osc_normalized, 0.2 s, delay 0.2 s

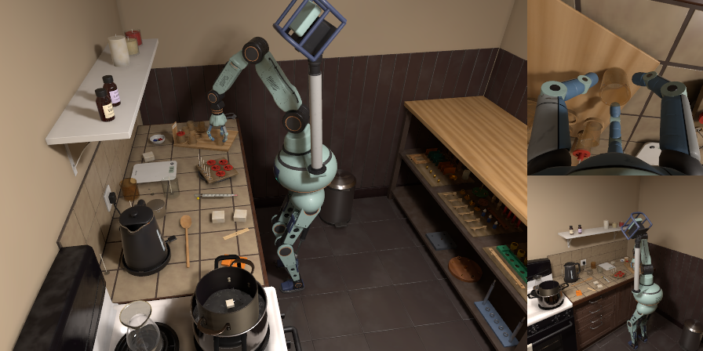R 382 -203 970, 1 -1 -100, 35 94 0, 56, tips 0 -36 147, 31 18 147, -31 18 146. Base. Camera 328 1704 2034, -8 -81 -57, -99 11 -2

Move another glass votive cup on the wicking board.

[0.000, 0.000, 0.000, 0.000, 0.000, 0.000, 0.31, 0.000, 0.043, 0.000, -0.031, -0.019, 0.000, 0.024, -0.012, 0.000, 0.000, 0.000, 0.000]
